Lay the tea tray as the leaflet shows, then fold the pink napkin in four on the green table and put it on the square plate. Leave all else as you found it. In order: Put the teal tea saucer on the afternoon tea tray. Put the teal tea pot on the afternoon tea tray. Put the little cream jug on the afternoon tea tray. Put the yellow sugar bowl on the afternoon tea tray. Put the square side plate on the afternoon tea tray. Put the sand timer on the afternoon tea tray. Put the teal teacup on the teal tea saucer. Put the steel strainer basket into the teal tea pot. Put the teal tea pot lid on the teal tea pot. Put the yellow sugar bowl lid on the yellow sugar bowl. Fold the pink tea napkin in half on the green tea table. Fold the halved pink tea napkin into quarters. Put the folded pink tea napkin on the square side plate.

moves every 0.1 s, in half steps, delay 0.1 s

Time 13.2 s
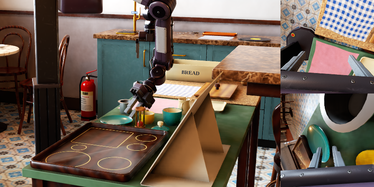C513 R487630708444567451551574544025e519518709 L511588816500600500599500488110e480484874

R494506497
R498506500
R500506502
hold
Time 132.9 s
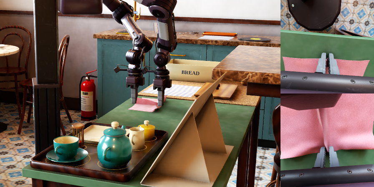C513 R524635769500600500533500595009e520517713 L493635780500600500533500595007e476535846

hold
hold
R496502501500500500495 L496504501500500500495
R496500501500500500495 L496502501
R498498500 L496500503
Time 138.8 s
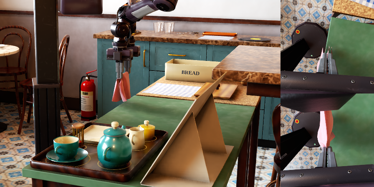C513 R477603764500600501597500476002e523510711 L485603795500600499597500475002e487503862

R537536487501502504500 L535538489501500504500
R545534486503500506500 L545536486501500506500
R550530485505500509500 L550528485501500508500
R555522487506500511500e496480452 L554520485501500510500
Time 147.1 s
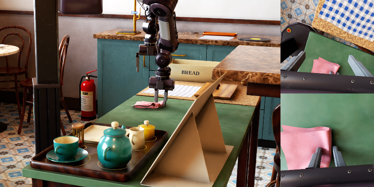C513 R523635766495600501597505476023e520516710 L512603808500600500600500495110e484500867

R492504499
R490504501500500500495
R488504500
R486504500
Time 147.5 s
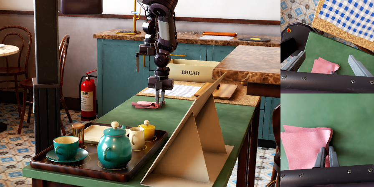C513 R522635766496600501597505476009e520516710 L512603808500600500600500495110e484500867

hold
hold
R492504501
hold
hold
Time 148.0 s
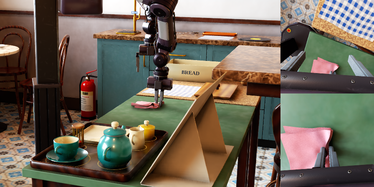C513 R521635767496600501597504476009e520516710 L512603808500600500600500495110e484500867

hold
R490500499500500500495
R488498500500500500495
hold
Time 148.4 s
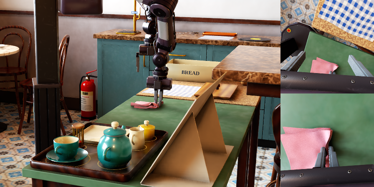C513 R520635767496600501597504476008e520516710 L512603808500600500600500495110e484500867

R496498501
hold
hold
hold
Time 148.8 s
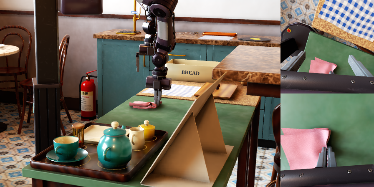C513 R520635767495600501597505476002e520516710 L512603808500600500600500495110e484500867

hold
hold
R498498498500500500497
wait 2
R500498500
hold
R498498500
hold
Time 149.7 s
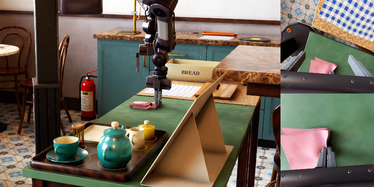C513 R520635767495600501597505476002e520516710 L512603808500600500600500495110e484500867

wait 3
R498496500500500500512
R498492500
R498492498
R498490498
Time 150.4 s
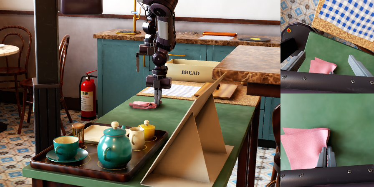C513 R520634767495600501597505476003e520516710 L512603808500600500600500495110e484500867

R498478500
R500470500500500500528
R508476497
R512488496
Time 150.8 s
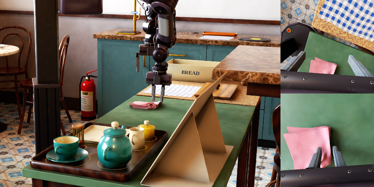C513 R520629767495600501597505476035e521513708 L512603808500600500600500495110e484500867

R510496497
R504504497
R498516498
R496524501
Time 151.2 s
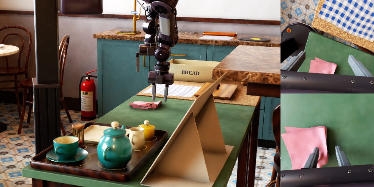C513 R522629766495600501597505476042e521513707 L512603808500600500600500495110e484500867

R498522500
R498518498
hold
hold
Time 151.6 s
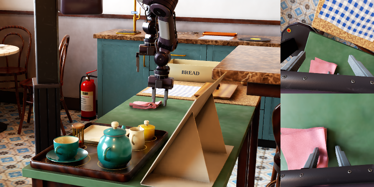C513 R522634766495600501597505476042e520516709 L512603808500600500600500495110e484500867

hold
R498500500
hold
R498502500
R498504500
hold
